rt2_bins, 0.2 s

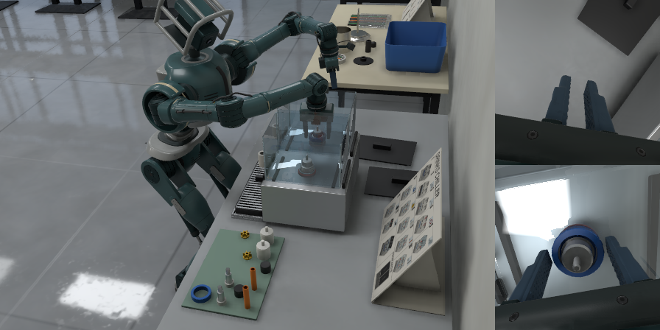R 503 24 197, -5 15 -99, 94 33 0, 66. L 432 328 243, 13 4 -99, 49 -87 3, 18. Base. Camera 1195 -1469 1158, -46 70 -55, 85 51 -7

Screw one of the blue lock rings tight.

0 128 129 128 128 129 207 102 128 128 128 128 128 128 214 128 128 128
